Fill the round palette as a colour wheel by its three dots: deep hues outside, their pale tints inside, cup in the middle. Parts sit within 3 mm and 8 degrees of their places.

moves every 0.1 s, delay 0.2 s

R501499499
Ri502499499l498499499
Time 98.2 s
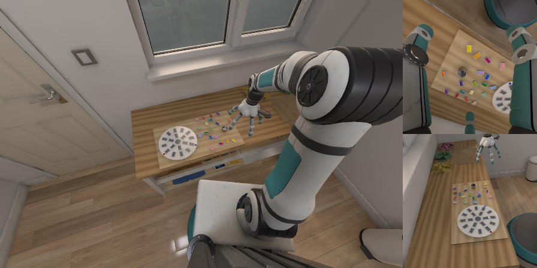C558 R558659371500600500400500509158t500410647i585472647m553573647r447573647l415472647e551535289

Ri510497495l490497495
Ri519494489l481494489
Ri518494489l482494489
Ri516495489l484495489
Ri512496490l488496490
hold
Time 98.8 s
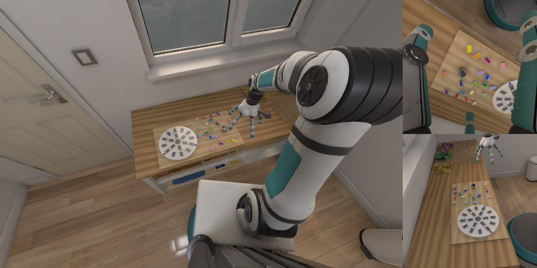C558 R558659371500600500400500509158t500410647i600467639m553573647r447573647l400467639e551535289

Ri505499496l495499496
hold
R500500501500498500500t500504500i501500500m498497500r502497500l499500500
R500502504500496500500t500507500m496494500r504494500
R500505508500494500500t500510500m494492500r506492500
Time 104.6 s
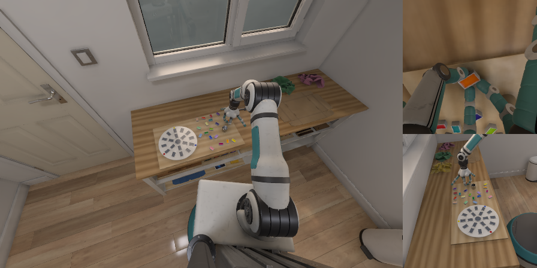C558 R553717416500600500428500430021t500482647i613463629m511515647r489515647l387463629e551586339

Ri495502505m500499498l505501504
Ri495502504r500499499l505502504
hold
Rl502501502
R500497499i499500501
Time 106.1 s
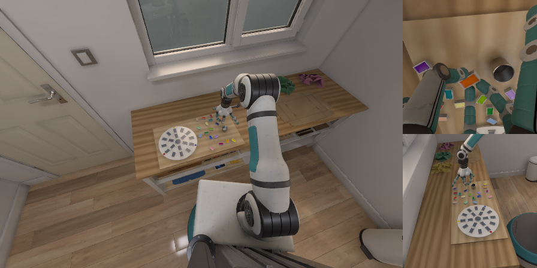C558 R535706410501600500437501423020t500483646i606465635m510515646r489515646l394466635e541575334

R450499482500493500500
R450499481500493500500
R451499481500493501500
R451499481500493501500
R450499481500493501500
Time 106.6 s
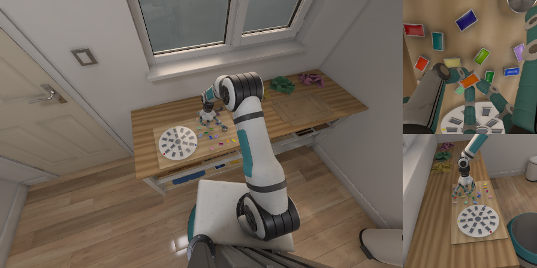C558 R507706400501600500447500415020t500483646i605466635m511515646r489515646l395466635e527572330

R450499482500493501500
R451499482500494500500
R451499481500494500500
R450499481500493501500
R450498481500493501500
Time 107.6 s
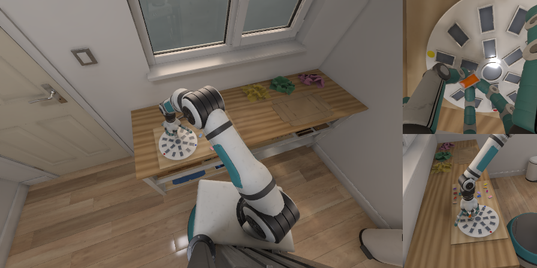C558 R451706381501600500471500404020t500483646i605466635m511515646r489515646l395466635e500578319

R478508491500495501500
R489506495
hold
hold
hold
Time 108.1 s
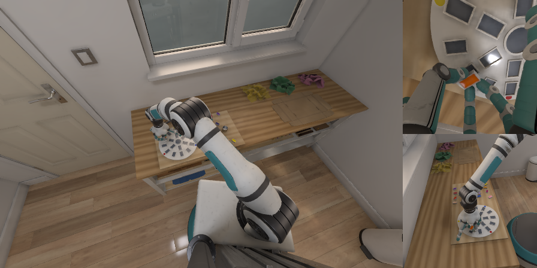C558 R436710375500600500480500402020t500483646i605466635m511515646r489515646l395466635e492585316

hold
R501502500
R501505501
R501506501
R500504500
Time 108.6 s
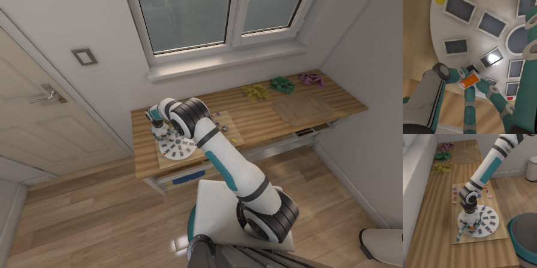C558 R435710375500600500480500402020t500483646i605466635m511515646r489515646l395466635e492585316

R500503500
R501502499
hold
hold
hold
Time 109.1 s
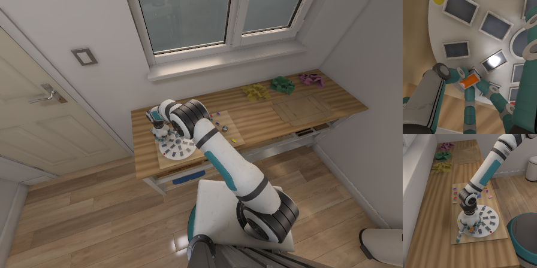C558 R435713376500600500480500402020t500483646i605466635m511515646r489514646l395466635e491588317

Rt500501500m500499500r501500500
Rt500501500m499500500r500499500
R501499499500499500500t500499500m500501500r500501500
Rm501501500r499501500
Rt500499500m502501500
Rt500498500m502502500r498502500
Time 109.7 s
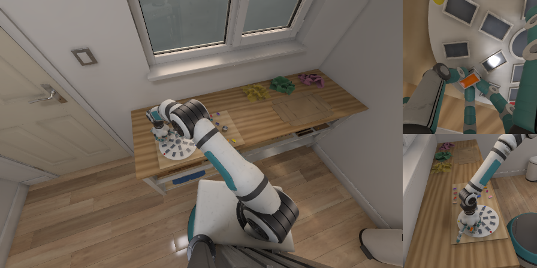C558 R435713376500600500481500402021t500482647i605466635m511515646r489515646l395466635e491588317

R500498499t500497500m503503500r497503500
R500496499i501500499m502503500r498502500l499500499
R501491499i504499497m501501501l496499497
R503486500500501500500t500499500i505499496l495498496
R509483504500504500500
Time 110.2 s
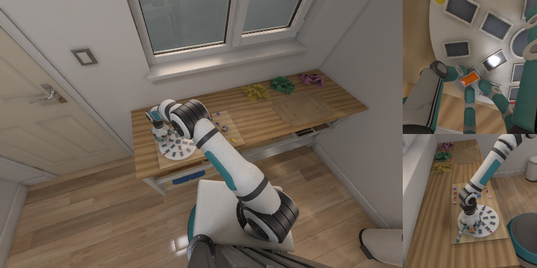C558 R435712376500600500481500402028t500478647i605466635m513518646r487517646l395466635e491587317

R516482509500508500500i504499497l496499497
R527488516500512500500
R535495522500514500500i502499498r500501501l498499498
R541499525500515500500i501499499l499500499
R543499527500515500500
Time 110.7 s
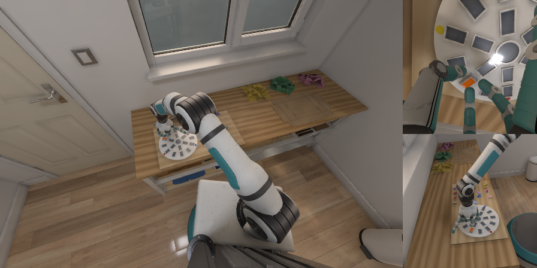C558 R444706382500600500467500406028t500478647i612464630m513518647r487517646l388464630e496581318

R545498527500515500500
R545499527501514499500
R545499527501514499500
R545499527500515500500
R545499527500515500500
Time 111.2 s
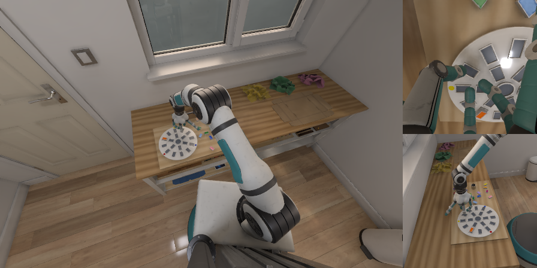C558 R468706397500600500442500419029t500478647i613463629m513518647r487518647l388464629e507580326

R544499527500515500500
R544499527500515500500
R545499527501514500500
R545499527501514499500
R544500527500515499500
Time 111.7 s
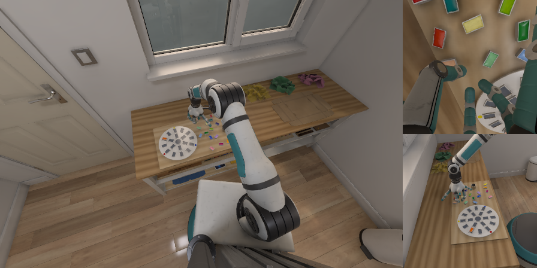C558 R490706411499600499423499437029t500478647i613463629m513518647r487518647l388464629e520584333

R542504525500515500500
R538509523501514500500
R529511518501512500500
R520510511500510500500
R511505505
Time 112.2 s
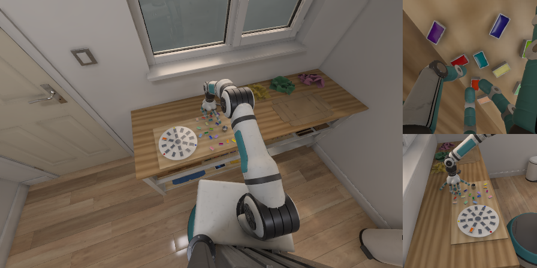C558 R514709426500600500407500462029t500478647i613463629m513518647r487518647l388464629e531593340

R504501501
hold
hold
R500506499
R500512499500499500500
R500512499
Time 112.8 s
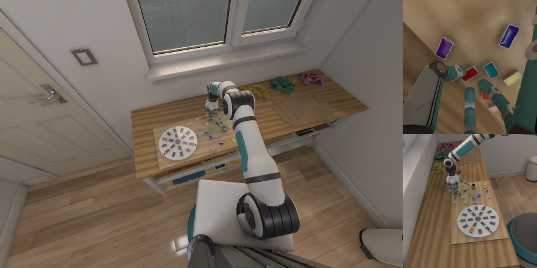C558 R518711429500600500405500469029t500478647i613463629m513518647r487518647l388464629e534598341

R500506500
hold
hold
R501499499
hold
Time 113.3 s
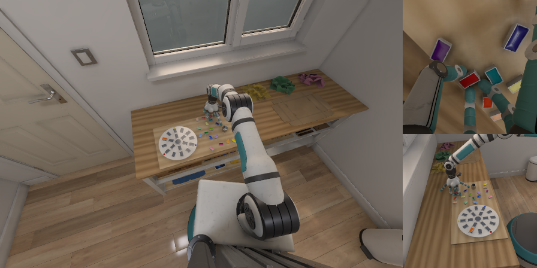C558 R518716429500600499405500468029t500478647i613463629m513518647r487518647l388464629e533602342

Rt500502500m498498500r501498500
Rt500505500m496496500r503495500
Rt500505500m496495500
Rt500505500m496495500r504495500
Rt500502499m499498499r502498499
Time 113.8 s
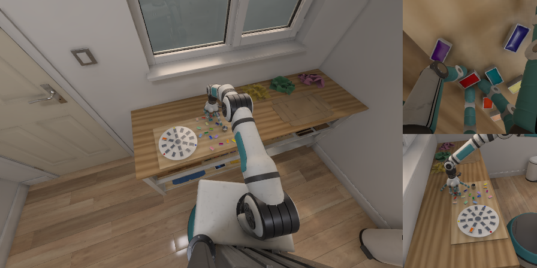C558 R518717429500600500405500468025t500480647i613463629m512517647r488517647l388464629e533602342

Rt500502498i497501503m499498498l503501503
R501498498i495502504l504501503
R501492499i495502505r500499499l504501504
R499486498i496502504l504501504
R494481492500503500500
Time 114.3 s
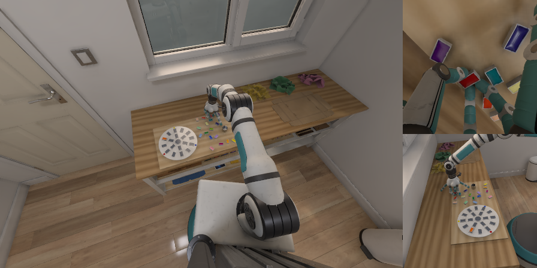C558 R518716429500600500405500468019t500482646i611464631m510514647r490514647l389464631e533602342

R488479486501507500500i499500500r500498499l501500501
R480481478500511500500
R472486471500513500500
R468492466500513500500i499500501l499500499
R466496464500513500500
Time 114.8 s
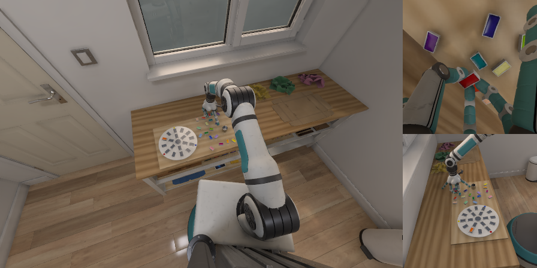C558 R512708423500600500403500477019t500482646i606465635m510514646r490514647l392465634e531590339

R465499463499513500500
R464499463499513500500
R465499463500513500500
R465498463500513501500m501499500
R465499463500513501500
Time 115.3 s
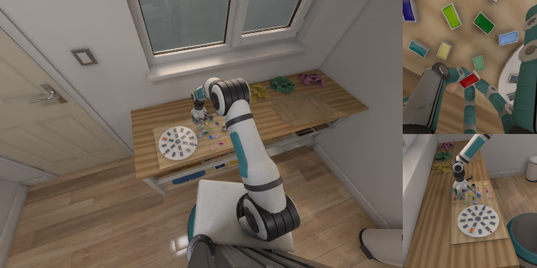C558 R493706404501600500400501503019t500482646i606465635m510514646r490514646l394466635e521578331

R465499463499514500500
R465499463499514500500
R465499464500513501500
R465498464500513501500
R465498463500513500500
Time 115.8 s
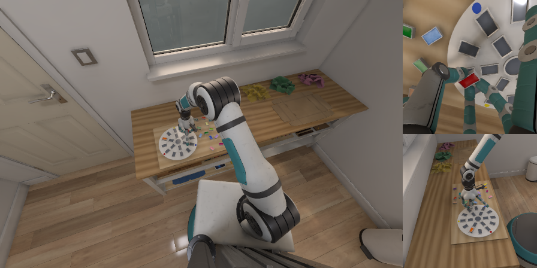C558 R474706384501600500404501529019t500482646i606465635m511514647r490514646l394466635e510571322

R465499463500513500500
R465499464500513501500
R468502465499513501500
R471505468499513500500
R477508476500512500500
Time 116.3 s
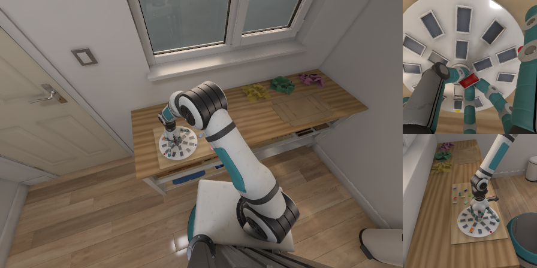C558 R454706364500600501414500552019t500482646i606465635m511514647r490514646l394466635e500568312

R484509483500509501500
R493506491500505501500
hold
hold
hold
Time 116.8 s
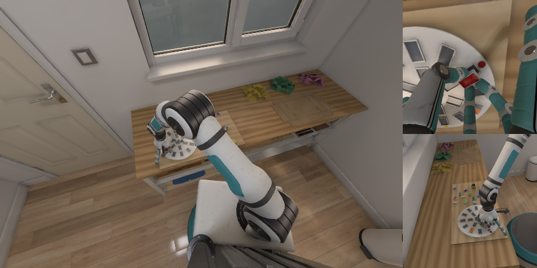C558 R443710353500600500426500567019t500482646i606465635m511514647r490514646l394466635e493571307

hold
R501502499
R501505499500501500500
R501506499
R501504500500501500500
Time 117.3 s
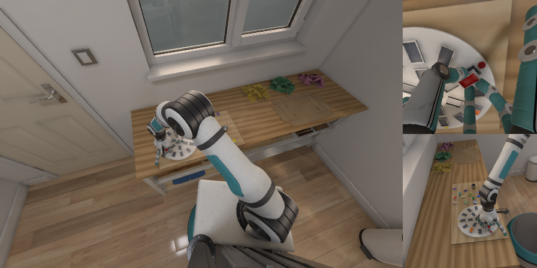C558 R443711353500600500426500567019t500482646i606465635m511514647r490514646l394466635e493571308

R501503500
R501502499
hold
hold
Rt500501500m500499500r500499500l499499499
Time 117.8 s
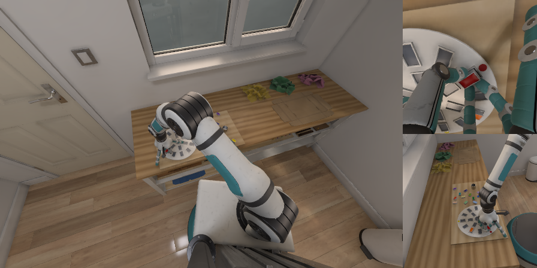C558 R443713353500600500427500568019t500482646i606465635m510514647r490514646l394466635e492573308

R501499499500499500500t500501500m501500500r500500501l499500500
Rt500499500r500501500
Rm501501500r499501500
Rt500499500m501501500r499502500l500500501
Rt500498500m501502500r498502500l500499500
Rt500497500m502503500r497503500l500500501
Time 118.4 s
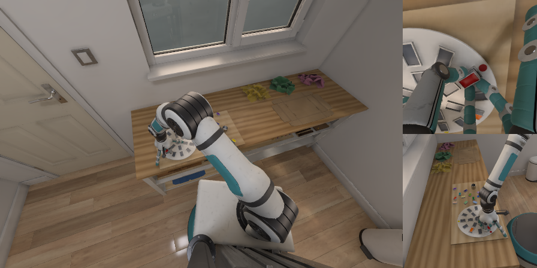C558 R443713353500600500426500567021t500481647i606465635m511514647r490514647l394466635e492573308

R500497499m502503500r497503500
R500491499t500499500r498502500l499500500
R502486500i504499497l496499496
R509483504500503500500i505499495m500501500r500501500l495498495
R518483508500506500500i505499495l496498496
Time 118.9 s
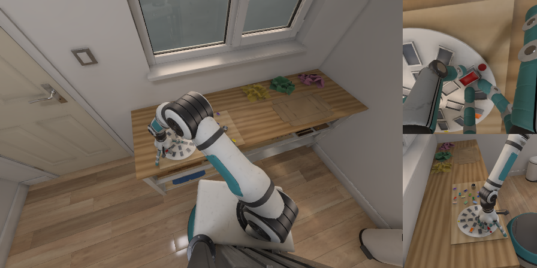C558 R443712353500600500426500567028t500478647i606465635m513517646r487517646l394466636e493572308

R528489514500507500500i503499497l493498494
R536495519500508500500i502499498l494498495
R542499523500509500500
R546499524500510500500
R547499525500510500500i504499496
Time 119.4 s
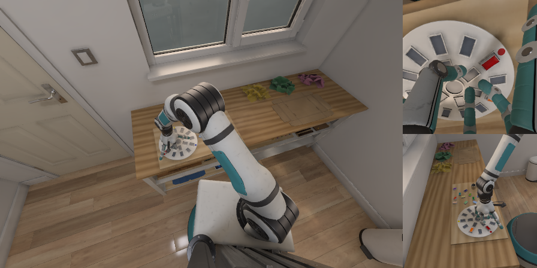C558 R454706360500600500434500575029t500478647i608465633m513518646r487518646l389464631e500566310

R547499525501509499500l499500499
R546499525501509499500i503499498
R546498524500509500500
R547499524500509500500i504499496
R546500524500509500500
